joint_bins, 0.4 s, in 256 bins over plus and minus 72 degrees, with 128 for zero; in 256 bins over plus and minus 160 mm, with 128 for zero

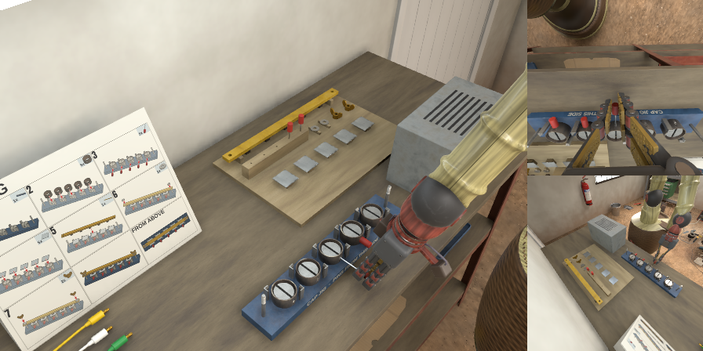R joints -63 -1 36 117 -42 21 90, 296 366 894, 31 6 -95, -19 98 0, 12. Torso joints 190. Base. Camera -99 910 1740, 60 -44 -67, -59 -81 0

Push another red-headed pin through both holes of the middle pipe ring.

130 130 127 127 129 128 125 13 128 128 128 128
